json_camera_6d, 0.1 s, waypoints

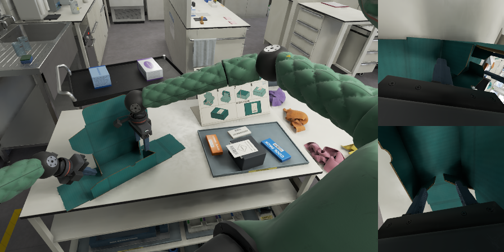R -200 73 1005, -2 78 63, -62 -50 60, 66. L -386 185 943, 42 28 86, 67 -73 -9, 0. Base. Camera 774, 2 -78 -62
{"right": {"position": [-0.200, 0.073, 1.005], "rotation": [-0.782, 0.378, -0.496, -0.623, -0.502, 0.600], "gripper": 0.066}, "left": {"position": [-0.386, 0.185, 0.943], "rotation": [-0.610, -0.619, 0.495, 0.673, -0.734, -0.088], "gripper": 0.000}, "base": [0.000, 0.000, 0.000]}

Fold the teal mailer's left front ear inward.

{"right": {"position": [-0.197, 0.084, 1.014], "rotation": [-0.786, 0.374, -0.492, -0.618, -0.492, 0.613], "gripper": 0.067}, "left": {"position": [-0.394, 0.187, 0.940], "rotation": [-0.612, -0.606, 0.508, 0.659, -0.746, -0.095], "gripper": 0.000}, "base": [0.000, 0.000, 0.000]}
